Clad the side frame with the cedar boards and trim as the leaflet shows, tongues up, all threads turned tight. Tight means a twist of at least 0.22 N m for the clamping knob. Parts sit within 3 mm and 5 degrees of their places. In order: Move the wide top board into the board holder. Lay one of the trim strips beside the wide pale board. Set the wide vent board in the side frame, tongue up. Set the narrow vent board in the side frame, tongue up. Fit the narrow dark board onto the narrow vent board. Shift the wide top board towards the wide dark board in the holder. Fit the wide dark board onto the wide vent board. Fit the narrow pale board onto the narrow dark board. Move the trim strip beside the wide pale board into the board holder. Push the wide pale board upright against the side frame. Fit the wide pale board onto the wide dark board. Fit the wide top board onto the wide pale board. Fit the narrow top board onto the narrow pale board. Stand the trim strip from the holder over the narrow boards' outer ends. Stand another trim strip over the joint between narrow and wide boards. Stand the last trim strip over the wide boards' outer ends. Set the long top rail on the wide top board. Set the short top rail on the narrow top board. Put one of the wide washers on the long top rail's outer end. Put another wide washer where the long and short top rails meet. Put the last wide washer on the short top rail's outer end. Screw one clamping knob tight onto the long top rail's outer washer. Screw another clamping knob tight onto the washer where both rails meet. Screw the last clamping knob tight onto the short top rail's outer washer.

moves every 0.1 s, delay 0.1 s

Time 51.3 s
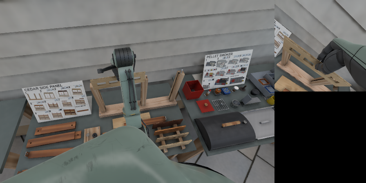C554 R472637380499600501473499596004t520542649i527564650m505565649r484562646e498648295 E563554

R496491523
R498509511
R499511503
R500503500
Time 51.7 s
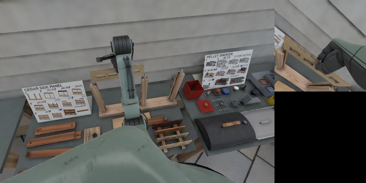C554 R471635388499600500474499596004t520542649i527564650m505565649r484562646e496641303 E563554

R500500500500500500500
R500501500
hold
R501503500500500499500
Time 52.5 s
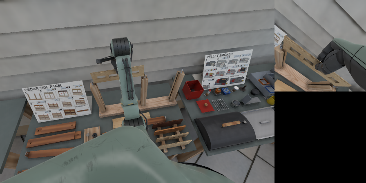C554 R471638389501600499475501597004t520542649i527564650m505565649r484562646e496641303 E563554

R500511500500500499500
R498507499
R497503499
R499503499500500501500
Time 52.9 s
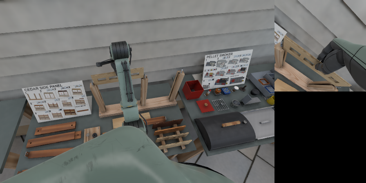C554 R470642389502600499475502597004t520542649i527564650m505565649r484562646e496643301 E563554

R501504500499500503500
R503505500m500501500
R502506500500500502500
R501510500m500499500
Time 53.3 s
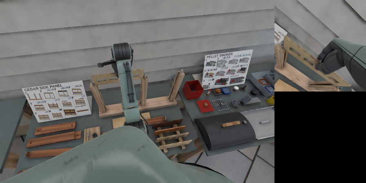C554 R471645389498600498475502597004t520542649i527564650m505565649r484562646e497644299 E563554

R500512500
R500509500
hold
hold
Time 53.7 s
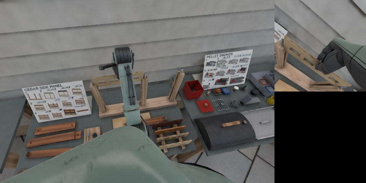C554 R471648389498600498475501597004t520542649i527564650m505564649r484562646e498646297 E563554

hold
R500499499
hold
R500506500
R500517500
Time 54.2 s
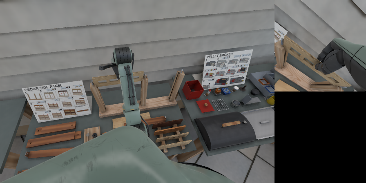C554 R471648389498600498475501597004t520542649i527564650m505564649r484562646e498646297 E563554

R500531500
R500542500
R500549499
R500551499
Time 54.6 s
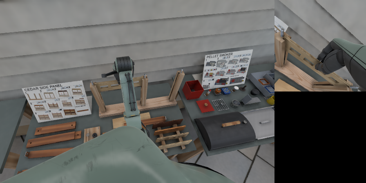C554 R471663389498600498475502597004t520542649i527564650m505564649r484562646e499650292 E563554

R500551500
R500551500
R500551499
R500550499
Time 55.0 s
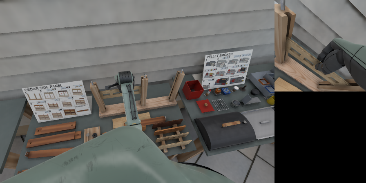C554 R471686389498600498475502597004t520542649i527564650m505564649r484562646e501655283 E563554

R500550500
R500550500
R500550499
R500547500
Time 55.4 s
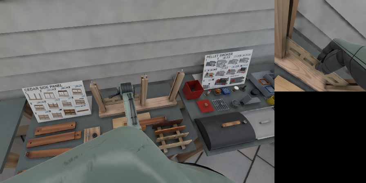C554 R471709389498600498475502597004t520542649i527564650m505564649r484562646e501658278 E563554

R500539500
R500526500
R500516500
R500512500
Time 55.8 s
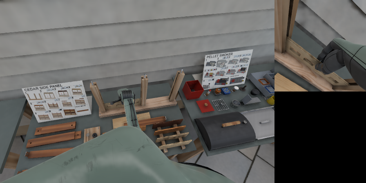C554 R471724389498600498475502597004t520541649i527564650m505564649r484562646e502658278 E563554

R500508500
hold
hold
Rt500508498i500493498r500499500
R500501500t500503499i500498499
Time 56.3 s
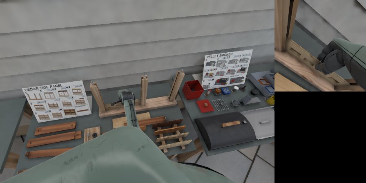C554 R471726389498600498475501597004t520541649i527564650m505564649r484562646e502658278 E563554

Rt500499500i500501500m500501500r500501500
hold
Ri500501500m500502500
Rt500499500i500501500m500502500r500502500
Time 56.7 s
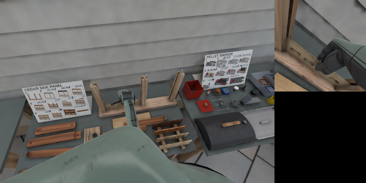C554 R471726389498600498475501597007t520540649i527566651m505565649r484563646e502658278 E563554

Rt500497500i500503500m500503500r500503500
Rt500494499i500509499m500508500r500509500
Rt500494499i500510499m500509500r500508499
Rt500497500i500508500r500509500
R500496500t500501500m500504500r500507500
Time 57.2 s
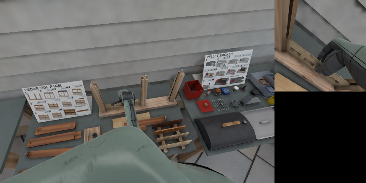C554 R471726389498600498475501597019t519535649i527573650m505573649r484570645e502658278 E563554

R500484500
R503473497500500499500
R511467490
R521469482
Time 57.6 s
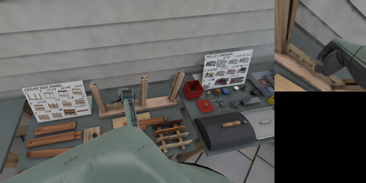C554 R471720388499600499475501597022t520535649i527577650m505577649r484577645e502658277 E563554

R532480474
R540492467500500500500
R543499465
R543500465
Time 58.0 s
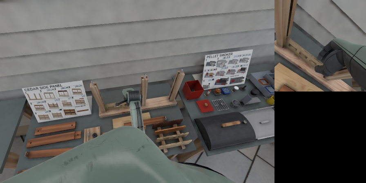C554 R486710376499600500475500597022t520536649i527577650m505577649r484577645e508664261 E563554

R543501466499501499500
R544502467
R545502469
R546502469500500500500
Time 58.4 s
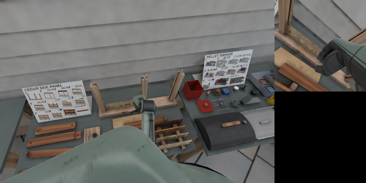C554 R503710363499600500476500597022t519536649i527577650m505577649r484577645e511666250 E563554

R547502469500501499500
R546502469
R546502470
R546502471
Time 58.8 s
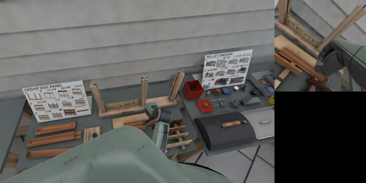C554 R523711350499600500477500597022t519536649i527577650m505577649r484577645e511667240 E563554

R547502471
R547503470499501499500
R546504470
R545507470
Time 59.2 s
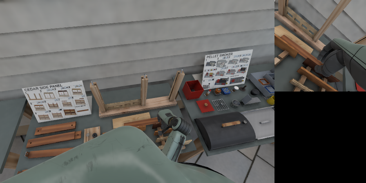C554 R545711335500600500477500597022t519536649i527577650m505577649r484577645e509667236 E563554

R543513473500501499500
R536519477
R521524486
R508523495
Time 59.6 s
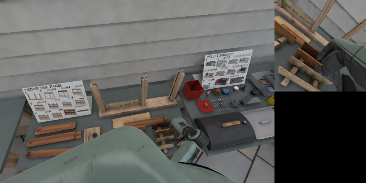C554 R562718324500600501478499598022t519536649i527577650m505577649r484577645e510667237 E563554

R502513499
R500504500
hold
R500500500
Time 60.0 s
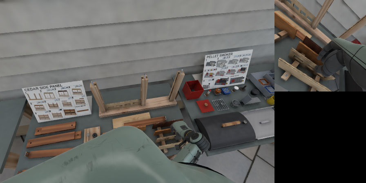C554 R563722323500600500478500598022t519536649i527577650m505577649r484577645e510667237 E563554

R500503500
R498513499
R496521497
R497524498
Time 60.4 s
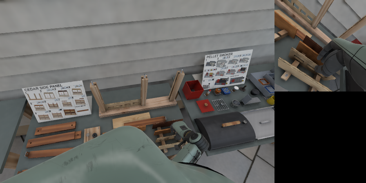C554 R562725323500600500478500598022t519536649i527577650m505577649r484577645e510667237 E563554

R499520499
R500511500
hold
hold
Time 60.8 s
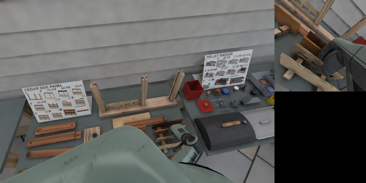C554 R561733323500600500478500598022t519536649i527577650m505577649r484577645e510667237 E563554

R500499500500500501500t500501500i500499500r500499500
Rt500505500i500495500m500497501r500496500
Rt500505500i500494500m500496501r500495500
Rt500505500i500494500m500495500r500495500
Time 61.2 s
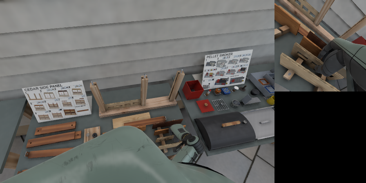C554 R561733323499600500478499598017t520538649i527574650m505575650r484575645e510667237 E563554

Rt500504500i500494500m500494500r500495500
Rt500504500i500494500m500494500r500495500
Rt500504500i500494500m500495500r500495500
Rt500499500i500498500m500494500r500495500
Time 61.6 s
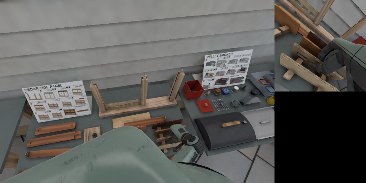C554 R561733323499600500478500598007t520542649i527568651m505569650r484569645e510667237 E563554

R500500500500500499500i500499499m500494500r500495500
Rt500505498i500495498m500500499r500494500
Rt501511497i500493498m500501499
Rt501514496i500492498m500500499r500498499
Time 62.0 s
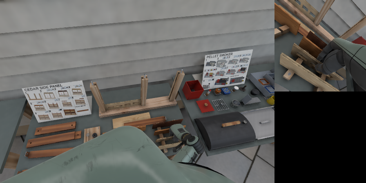C554 R562733323500600500478500598005t520541649i527565650m505565650r484563646e510667237 E563554

R500498500m500498499r500497499
R500488500
R500475500r501497499
R499462504r501497499
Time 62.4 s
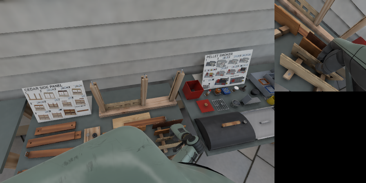C554 R561731323500600500478500598004t520542649i528565651m505565649r483563646e510667236 E563554

R497453509
R495451516499498501500
R494453523
R493456529500499500500
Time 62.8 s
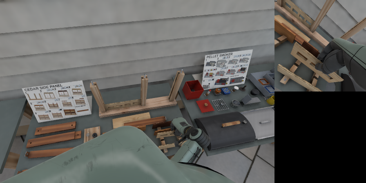C554 R560709328500600500477500597004t520542649i528565651m505565649r484562646e514667241 E563554

R492458532500499500500
R492460534
R492461535
R492461535
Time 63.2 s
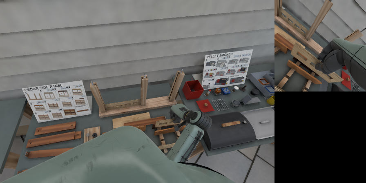C554 R557693340501600500476501597004t520542649i528565651m505565649r484562646e519666249 E563554

R491461535t500511497i499492497
R491461534501499500500
R492461534
R492461535
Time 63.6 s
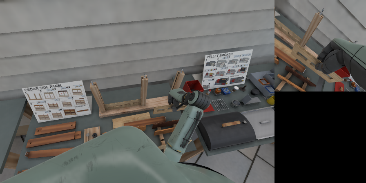C554 R553676356501600500475500597004t520542649i527565651m505565649r484562646e527662264 E563554

R491461535
R491462535
R492461535
R492461535501499501500
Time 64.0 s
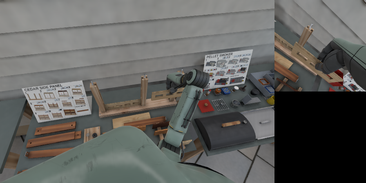C554 R549657373501600500475500597004t520542649i527565651m505565649r484562646e533651286 E563554

R491462535
R491462535
R491463535t499511497m501500500r500497498
R491467536
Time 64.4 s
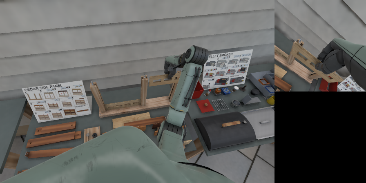C554 R546642387500600500474500597004t520542649i527565651m505565649r484562646e535642299 E563554

R493475534
R495494523
R498511510
R500512503
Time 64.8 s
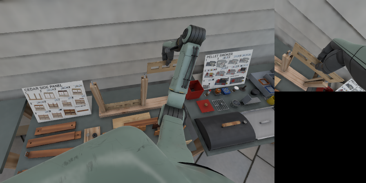C554 R543632400500600500474500597004t520542649i527565651m506565649r483561645e535631310 E563554

hold
hold
hold
R500503499500499499500
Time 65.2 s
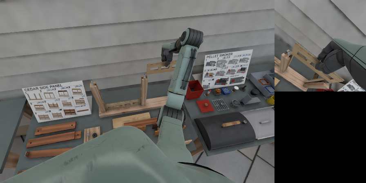C554 R543635402500600501474499597004t520542649i527565651m506565649r483561645e534632310 E563554

R500507499
R499509499500499499500
R499509500500499499500
R500510500500499499500
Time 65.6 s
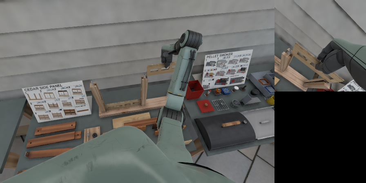C554 R542638401501600500473500596004t520542649i527565651m506565649r483561645e534633309 E563554

R500511500
R498507499
R496503499
R499502499500500502500
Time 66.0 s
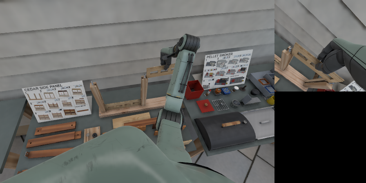C554 R542642401502600500472500596004t520542649i527565651m506565649r483561645e533635307 E563554

R502503500499500503500
R503505500499500503500
R503506501
R501510500500500501500
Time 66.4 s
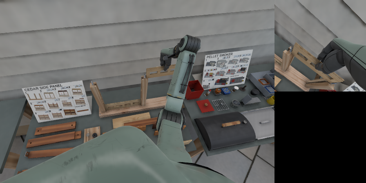C554 R542644401498600499472500596004t520542649i527565651m506565649r483561645e534635306 E563554

R500512500
R500509499
hold
R500500500i499491496m499501500r501498499
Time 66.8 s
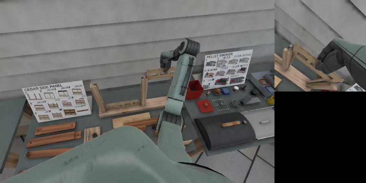C554 R542648401498600499472500596004t520542649i527565651m506565649r483561645e534637305 E563554

hold
R500502500m499498499
R500511500
R500524500
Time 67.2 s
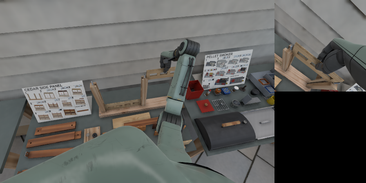C554 R542649401498600500472500596004t520543649i527566650m505565649r484562645e533638305 E563554

R500537499
R500546500
R500551500
R500551500
